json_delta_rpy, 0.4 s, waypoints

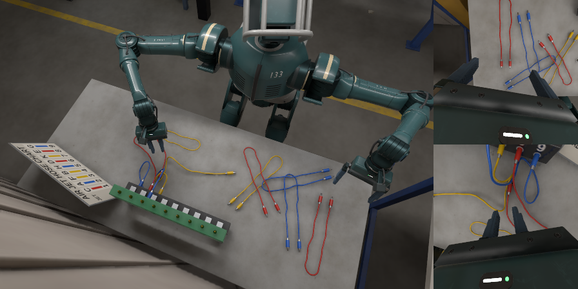R 450 -296 929, 30 17 -94, 51 -86 0, 28. L 376 427 1038, 35 -6 -93, -19 -98 -1, 110. Base. Camera 744 116 1935, -36 -18 -91, -37 93 -3

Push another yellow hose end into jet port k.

{"right": {"position": {"x": -50.6, "y": -24.4, "z": -71.8}, "rotation": {"roll": -3.1, "pitch": 6.4, "yaw": 13.2}}, "left": {"position": {"x": 0.0, "y": 0.2, "z": -0.2}, "rotation": {"roll": -0.4, "pitch": 0.3, "yaw": 0.0}}, "base": {"forward": -0.2, "left": 0.0, "turn_left": 0.0}}
